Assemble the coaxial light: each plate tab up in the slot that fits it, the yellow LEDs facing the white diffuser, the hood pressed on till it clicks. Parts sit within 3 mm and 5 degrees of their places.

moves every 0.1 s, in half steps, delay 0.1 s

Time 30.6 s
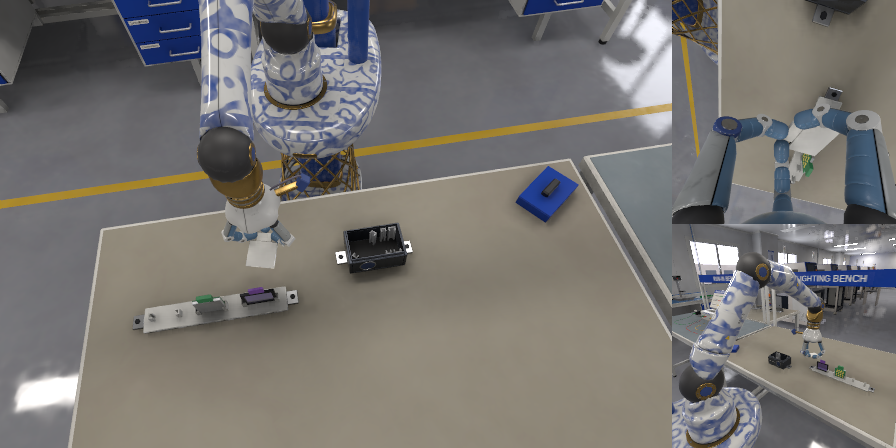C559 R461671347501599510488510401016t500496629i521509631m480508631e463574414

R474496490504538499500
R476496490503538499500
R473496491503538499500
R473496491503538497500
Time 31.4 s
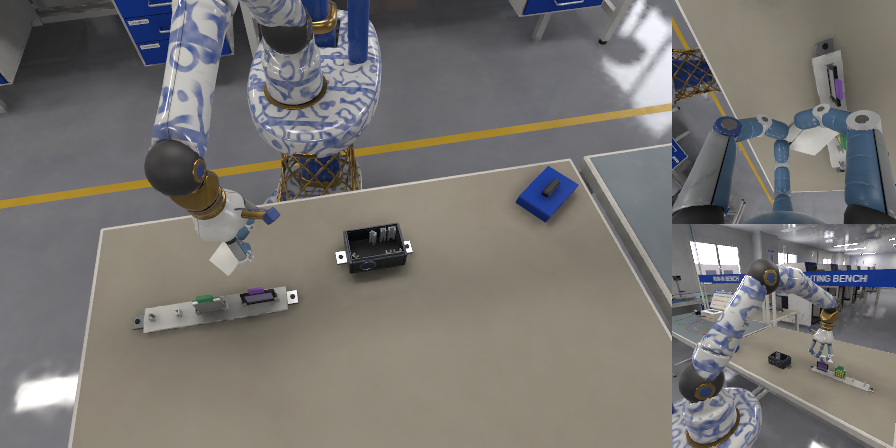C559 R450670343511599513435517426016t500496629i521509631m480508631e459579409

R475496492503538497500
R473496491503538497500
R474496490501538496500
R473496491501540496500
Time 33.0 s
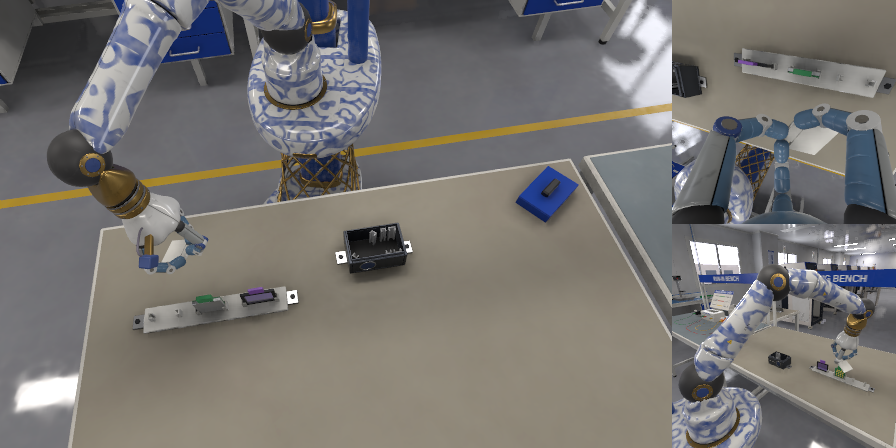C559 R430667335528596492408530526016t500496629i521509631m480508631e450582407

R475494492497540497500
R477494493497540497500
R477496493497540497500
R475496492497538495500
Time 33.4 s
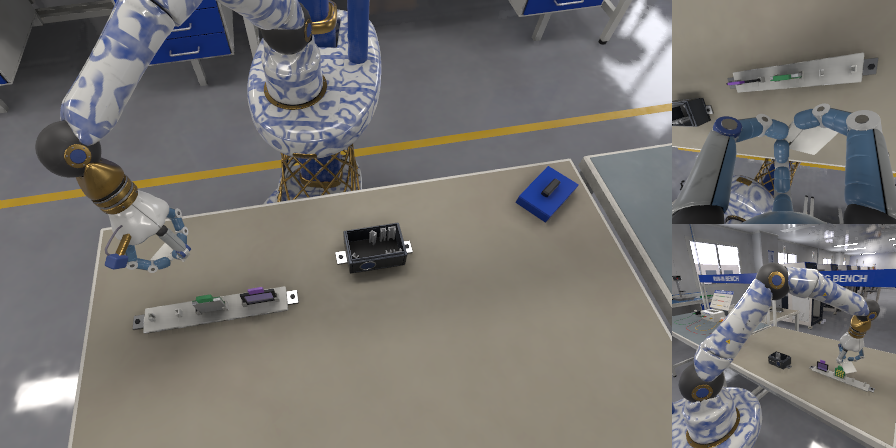C559 R425666333528595483420533550016t500496629i521509631m480508631e450581409

R475496492497538495500
R475496492497538497500
R479496493496536499500
R487496496498522499500
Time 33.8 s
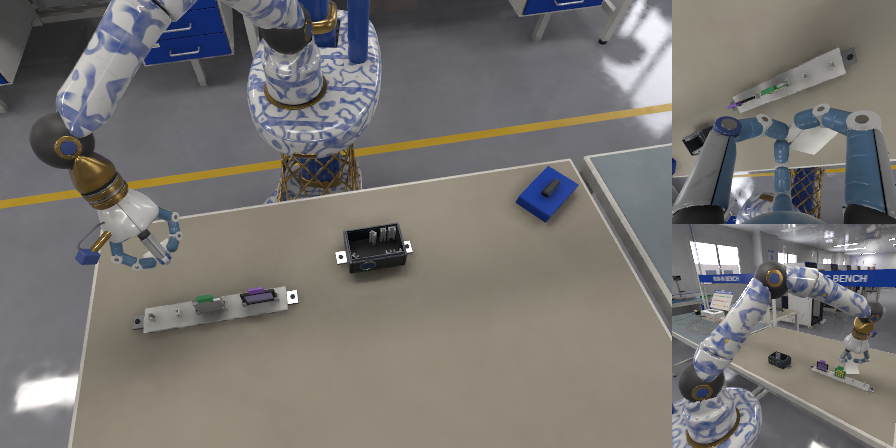C559 R420665331524593473438536570016t500496629i521509631m480508631e450580410

hold
R500500500500502500500
hold
R500500500
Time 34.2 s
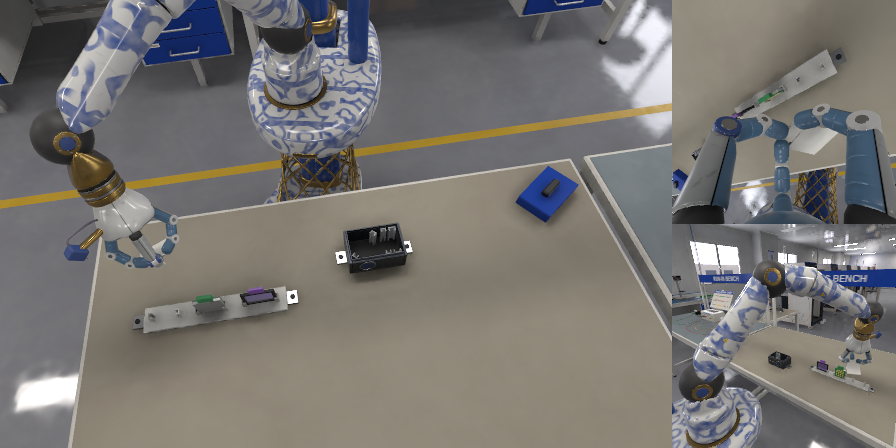C559 R418665330522593470446537576016t500496629i521509631m480508631e450580411

R497500497498504499500
R487498494494520498500
R481496494491532495500
R480496491489536494500
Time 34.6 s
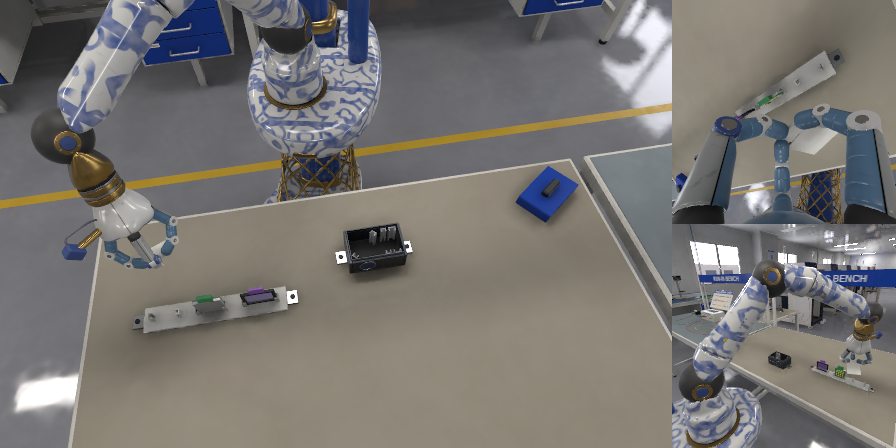C559 R417665330521592467451539578016t500496629i521509631m480508631e450579411

R478500489485534493500
R480502489479532493500
R482502490473530491500
R487502489469524492500
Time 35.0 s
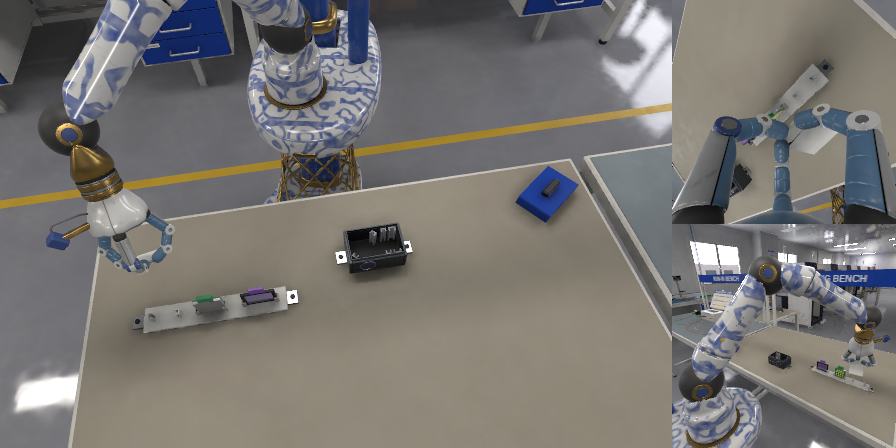C559 R412664327515587453473549583016t500496629i521509631m480508631e450577414

R489504488466518493500
R493506489464514495500
R497508491462510494500
R499508491462506494500
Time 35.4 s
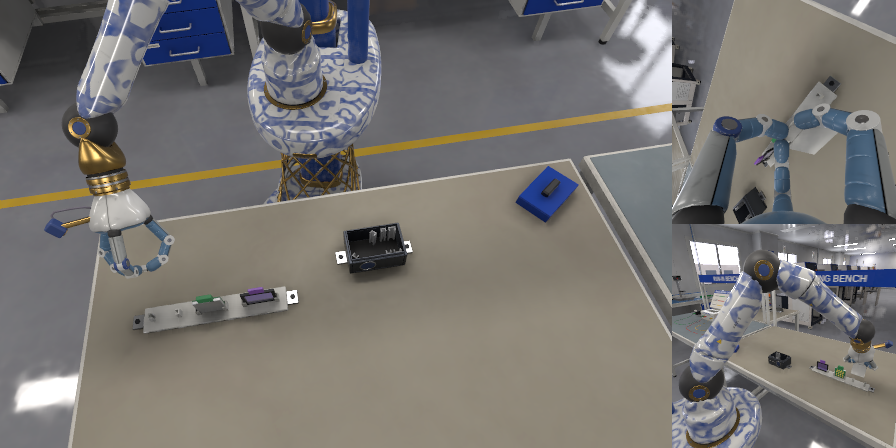C559 R410665324512573433487568572016t500496629i521509631m480508631e446575419

R499510489461502496500
R499510489459500495500
R499510489459500495500
R500508487459500495500
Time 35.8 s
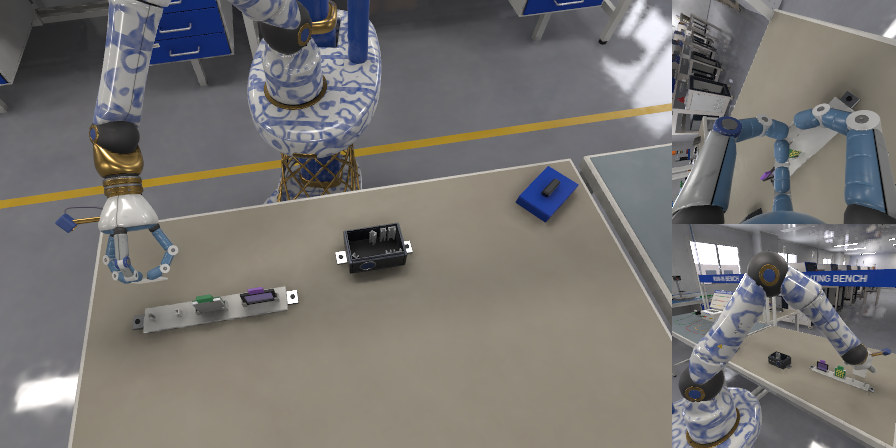C559 R410666321512555417491584554016t500496629i521509631m480508631e438577421

R502508488459500495500
R502510488459500495500
R501510490464500495500
R501508492472500497500
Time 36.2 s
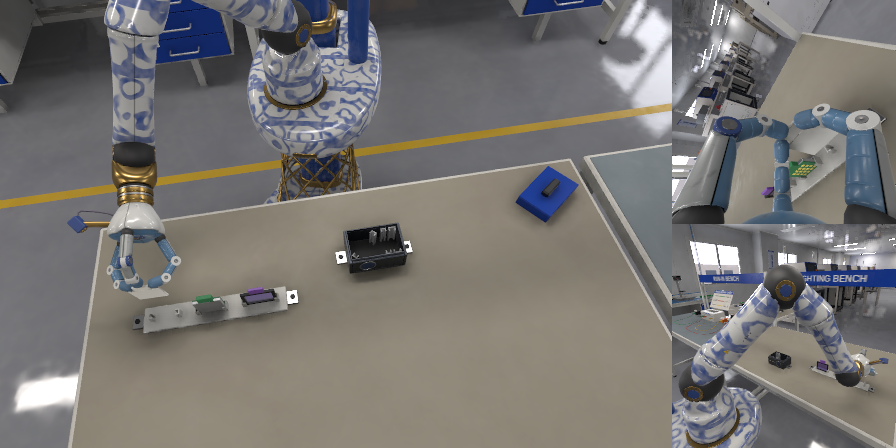C559 R411668318513526404494597525016t500496629i521509631m480508631e430585416

R502504494480500498500
hold
hold
hold
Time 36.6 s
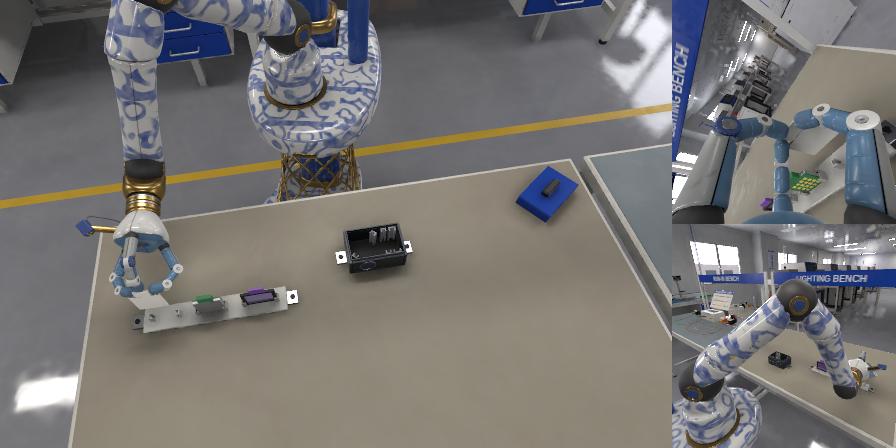C559 R411668317513511402496599511016t500496629i521509631m480508631e425591413

R500500500
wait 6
R500514500502498501500
R500528500506498500500
R501534498508498501500
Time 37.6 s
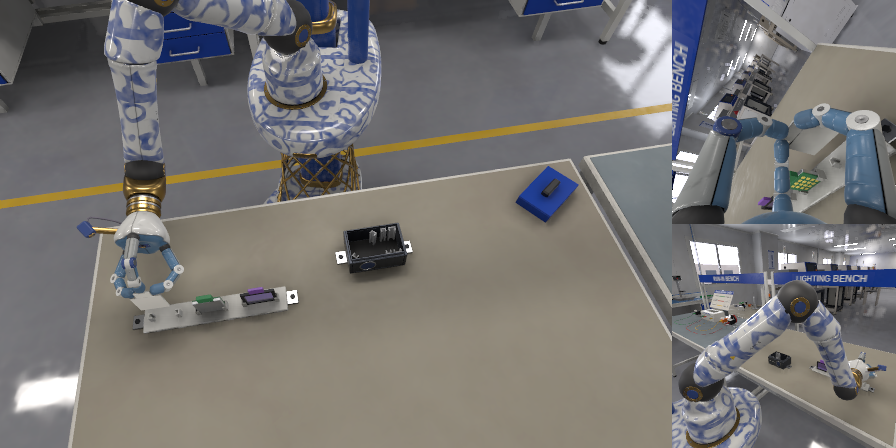C559 R411669317514512402496599511016t500496629i521509631m480508631e425592412

R501530498508498501500
R500520500
hold
hold
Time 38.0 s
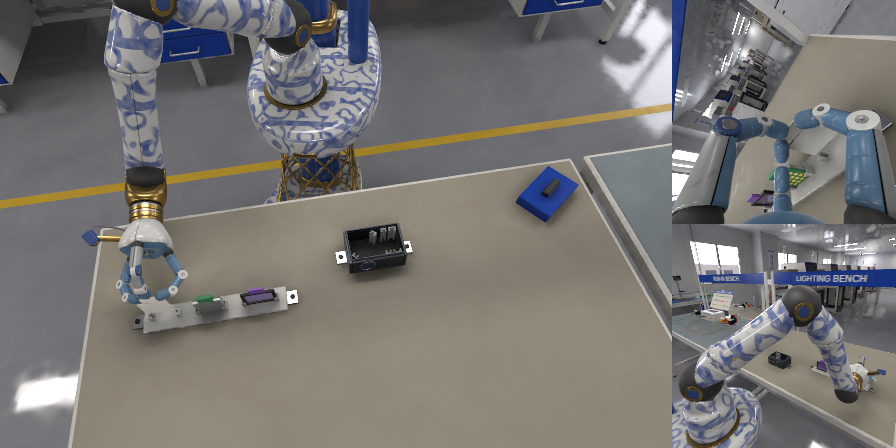C559 R411676317515517403496599516016t500496629i521509631m480508631e424594411

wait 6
R501506498
R501514498
R501516498
R500514500
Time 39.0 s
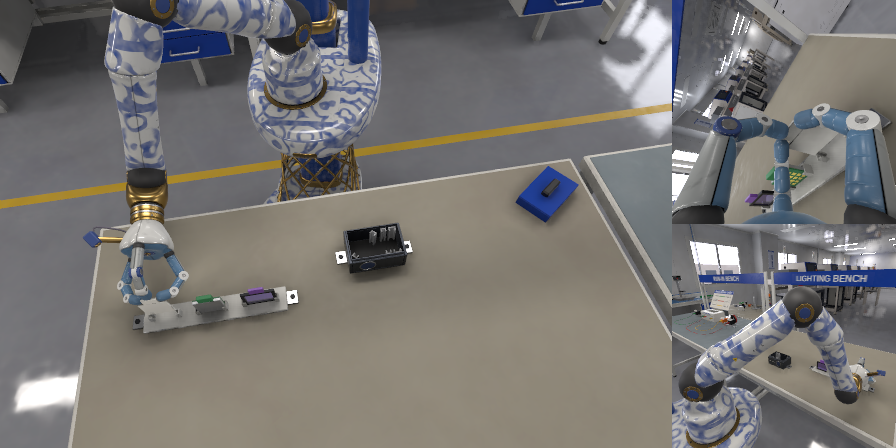C559 R411677317515517403496599516016t500496629i521509631m480508631e423595410

R500514500
R500516500
R500518500
R500518500
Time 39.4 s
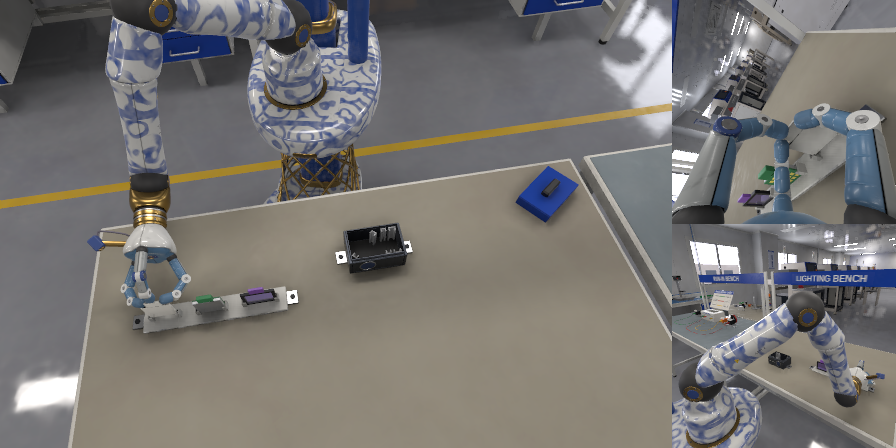C559 R411681316515517403496599516016t500496629i521509631m480508631e422598409

R499514502
hold
R500500500502500501500
hold
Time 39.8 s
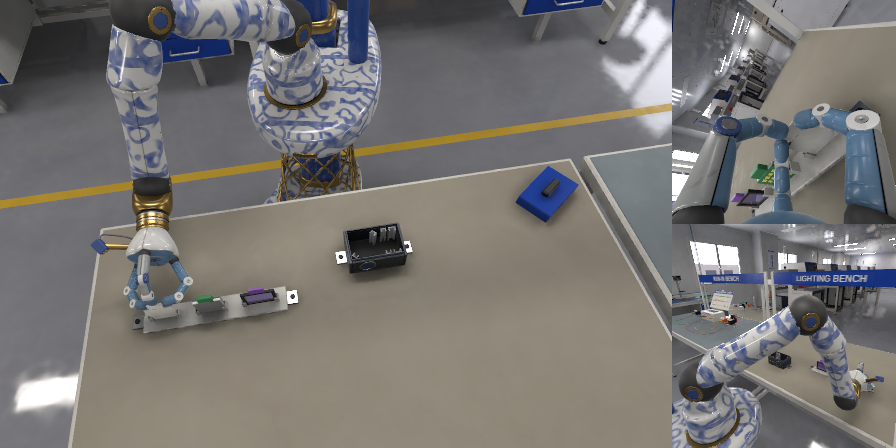C559 R411683317515517402496599516016t500496629i521509631m480508631e421600408

R500500500
Ri495500498m505500498
Ri498500499m502500499
Rt500499500i501500500m499500500
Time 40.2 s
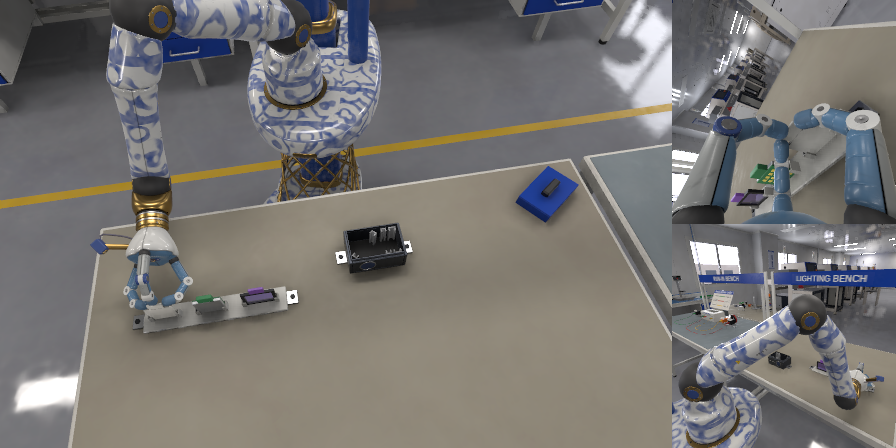C559 R411683317515517403496598517016t500496629i521509631m480508631e422600408

Rt500498500i501501500m499501500
Rt500497500i502501500m498501500
Rt500490501i505504500m495504500
Rt500480504i509507505m491507505
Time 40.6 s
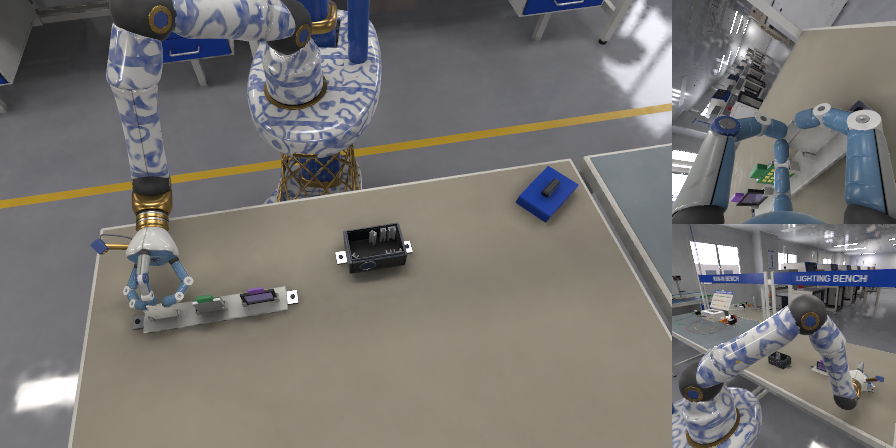C559 R411683317515517403496598517019t500495629i522509631m479509631e422600408

Rt500480503i509508506m491508506
Rt500486501i505505503m495505503
Rt500493500m498504501
R502500501m498504500
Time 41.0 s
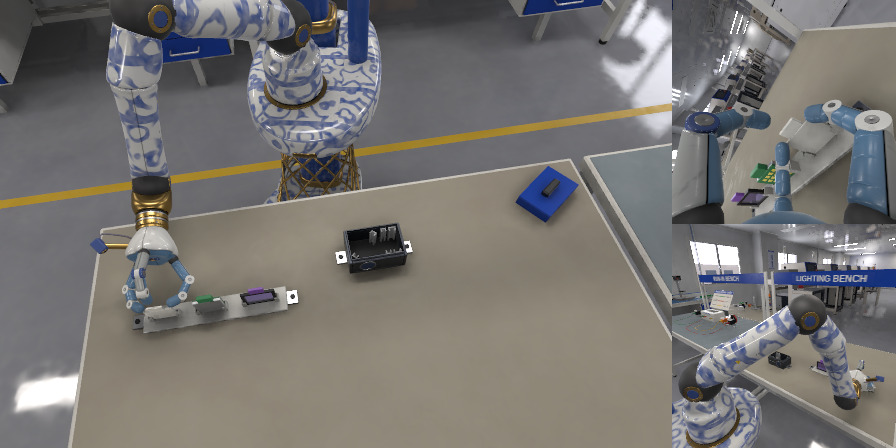C559 R411683317515517403496598517044t500475633i530516636m472514635e422599408

R498490512m498504500
R497480524i499501500m498504501
R495468528i498500499m500501499
R497458524i497499497m502498498
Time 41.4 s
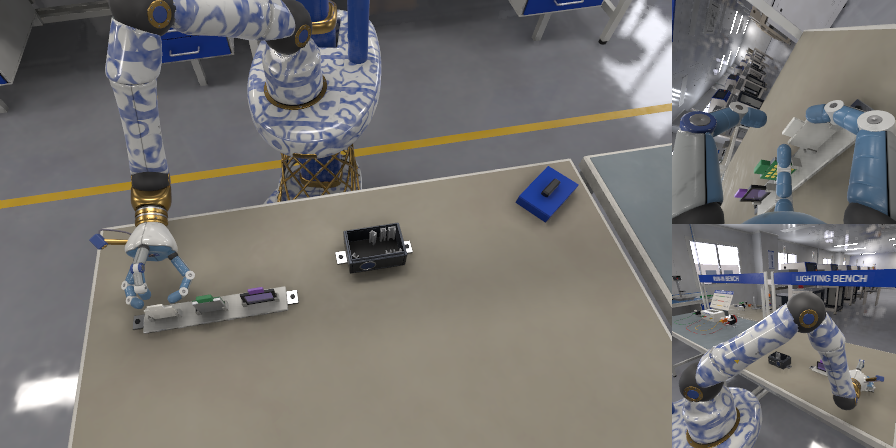C559 R410681319515517403496598517050t500471633i531517636m470518635e422597410

R498444514506500500500i497498497m503497498
R498436506516500501500i496498498m504497499
R502448501526500504500
R501466496534500505500i498499500
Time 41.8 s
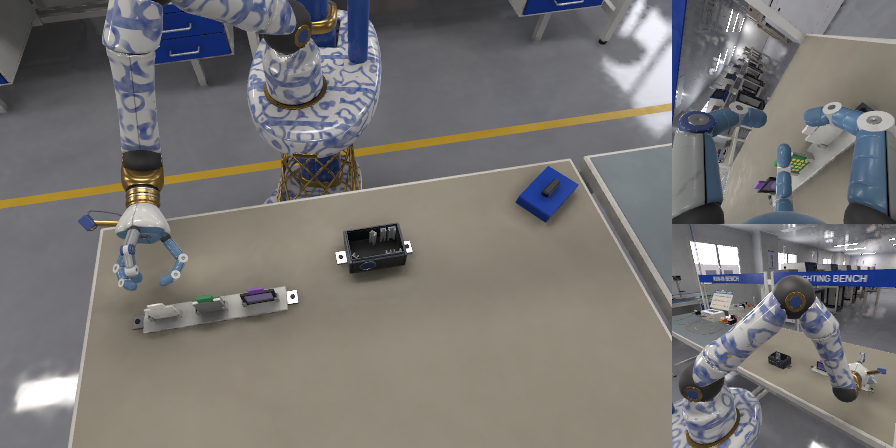C559 R410671323514522404495597522046t500471633i527516633m473516633e427587416

R501480496538500506500
R501486496540500506500
R501488496540500506500
R501488496540500506500
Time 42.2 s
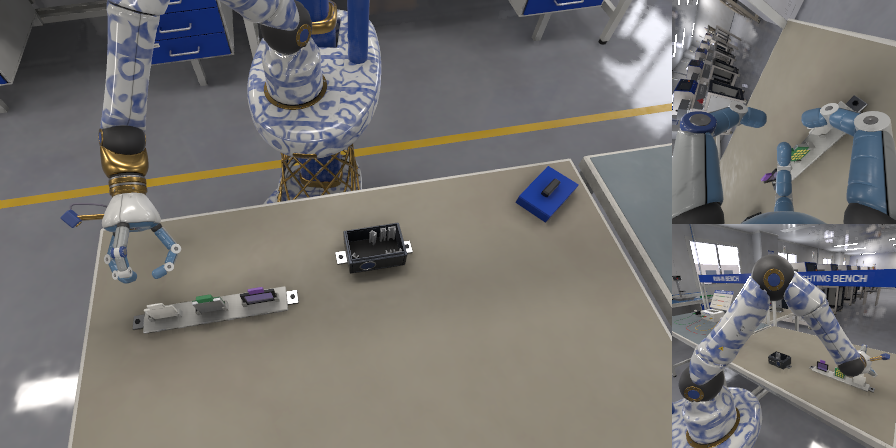C559 R410667322513547413492588546043t500471633i525515633m475515633e436578421

R501490496538502506500
R501492496538502506500
R501494496541500505500
R502496494541500505500
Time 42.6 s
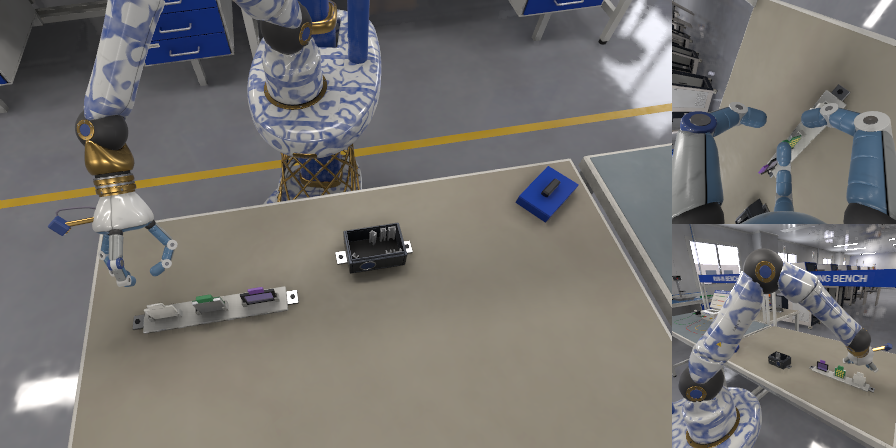C559 R410665322510569428489572568043t500471633i525515633m475515633e443575420

R502498494540502506500
R501500496540502506500
R503498497540500506500
R503500497541500505500
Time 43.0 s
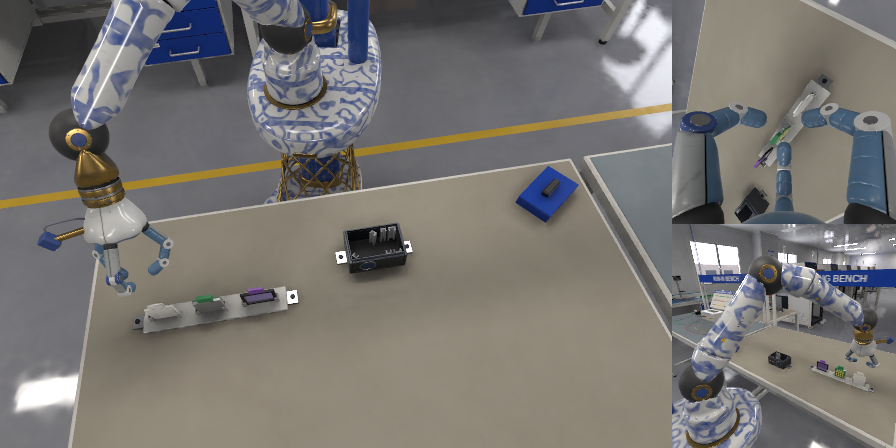C559 R410665322507585448487553584043t500471633i525515633m475515633e451578412

R503500497541500505500
R502500494540500506500
R502500494540500506500
R502500494536500505500
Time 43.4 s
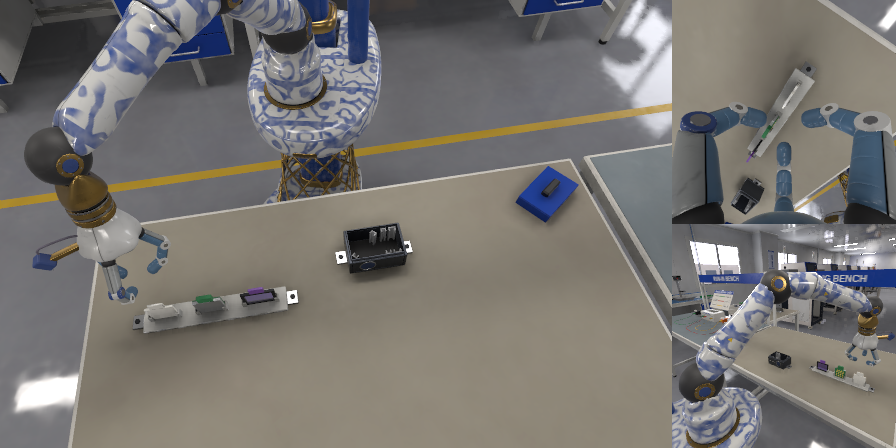C559 R410664322503597477486523596043t500471633i525515633m475515633e454587401

R501500496528500503500
R503502499520500502500
R502502501512500502500
hold
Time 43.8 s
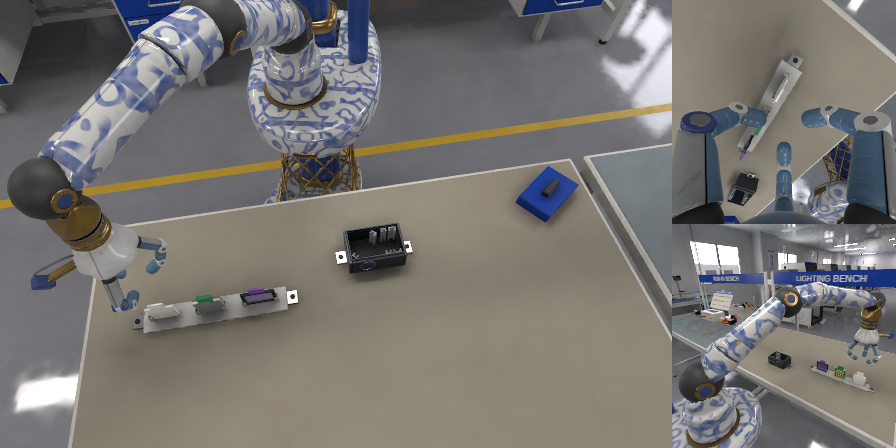C559 R410664321500600498486502599043t500471633i525515633m475515633e452598393

hold
hold
Rt500494505i505503505m494503505
Rt500478514i519511514m480511514
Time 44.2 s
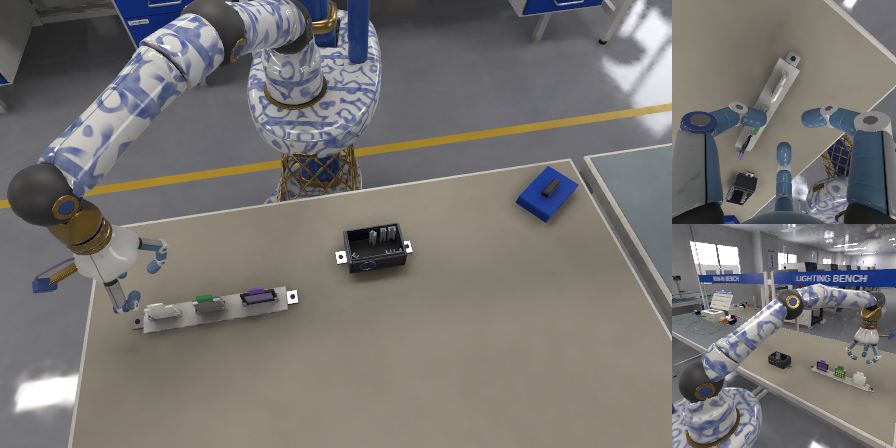C559 R410665322500600500486500599043t500471633i525515633m475515633e451599392

Rt500463515i531518515m469518515
Rt500456508i536520509m465521509
hold
Rt500483498i516509498m484509498
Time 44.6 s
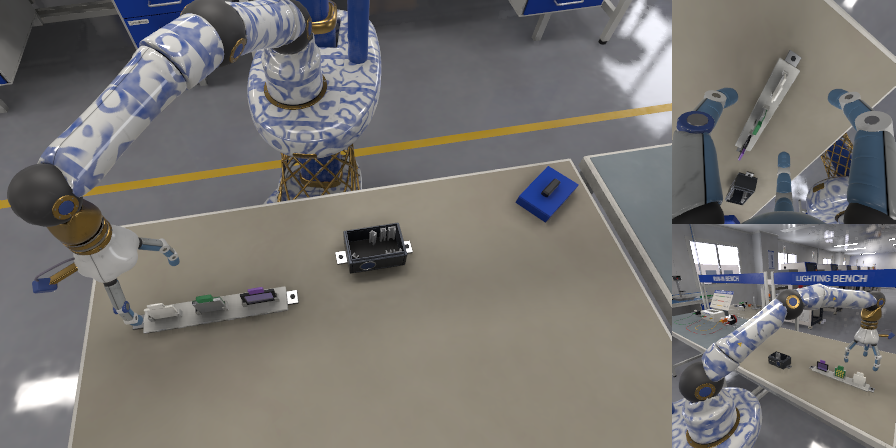C559 R410665322500600500486500599124t500428649i560535649m440535649e451599392

hold
Rt500498499
R500502500t500506500i499500499m501500499
R499512496t500511499i493496499m506496499
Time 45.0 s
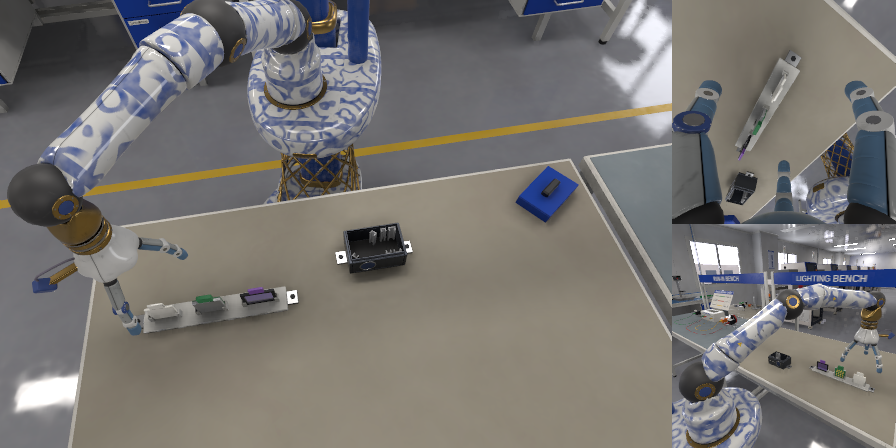C559 R410665322500600500486500599142t500418647i570540647m430540647e451599392

R500526494t500513500i490495500m509495500
R501540490t500510500i491495500m509495500
R502550488t500507500i490494500m509495500
R502546488t500505500i491494500m509495500
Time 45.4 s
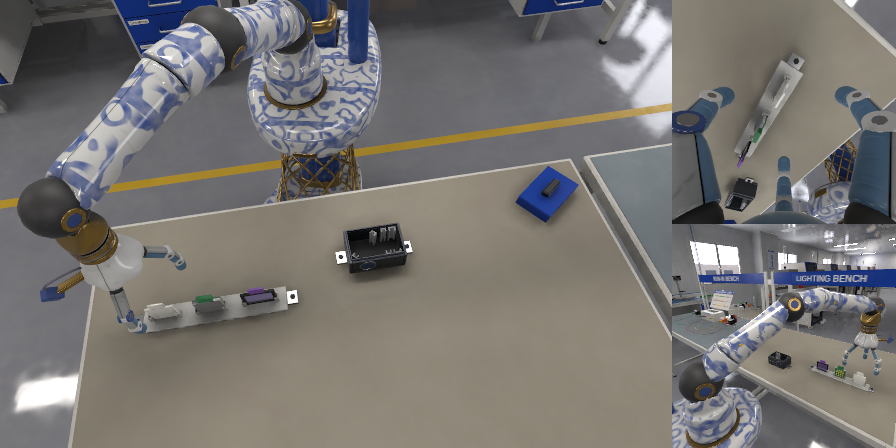C559 R410670320500600500486500599124t500431647i561535647m439535647e451602390

R501536492t500504500i491494500m509495500
R501516496t500505500i490495500m509495500
Rt500506500i490495500m509495500
Rt500508500i490495500m509494500
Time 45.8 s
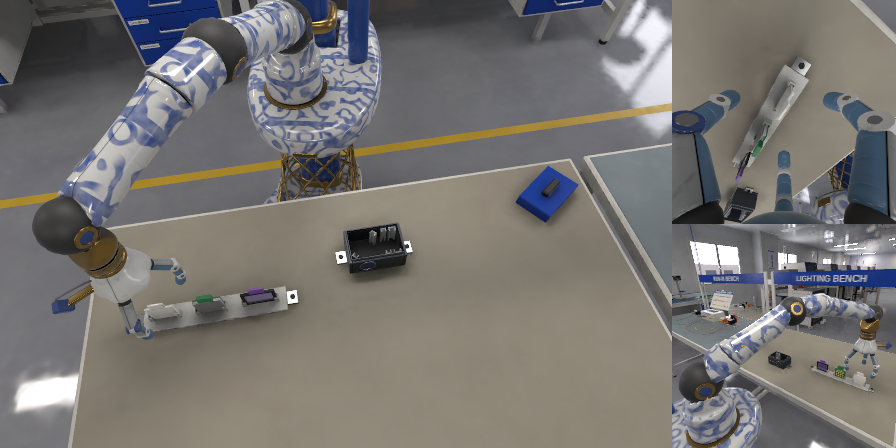C559 R410677318500600500486500599100t500439647i548528647m451529647e451605389

R500500500t500508500i490494500m509494500
Rt500508500i490494500m510494500
Rt500508500i490494500m510494500
Rt500508500i489494500m511494500
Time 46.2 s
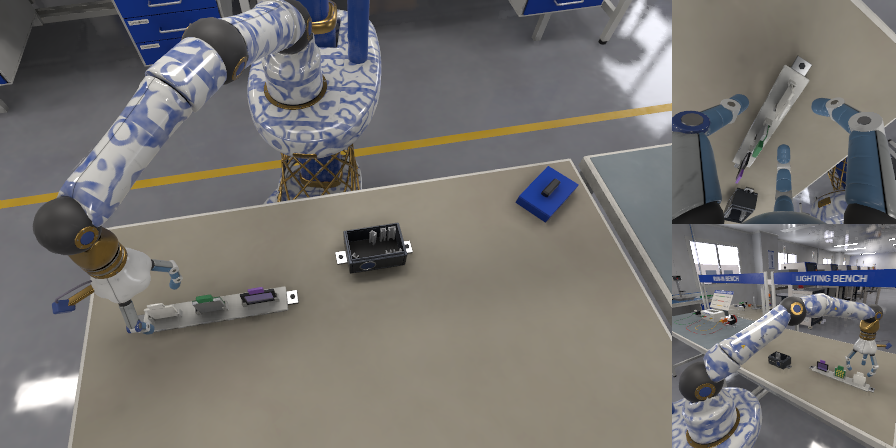C559 R410677318500600500486500599076t500449647i536521647m462522647e451605389

Rt500511500i489493500m511494500
Rt500512500i489493500m512494500
Rt500512500i489493500m512494500
Rt500513499i495497499m511494499
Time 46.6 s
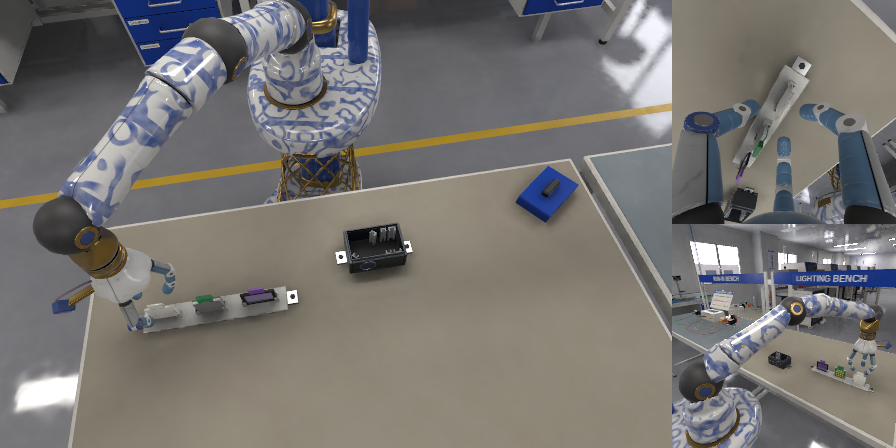C559 R410677318500600500486500599047t500462647i524514647m475515647e451605389

Rt500513499i494497499m506496499
Rt500513500m504497500
Rt500501500m503498499
Rt500506497i488493495m512493494
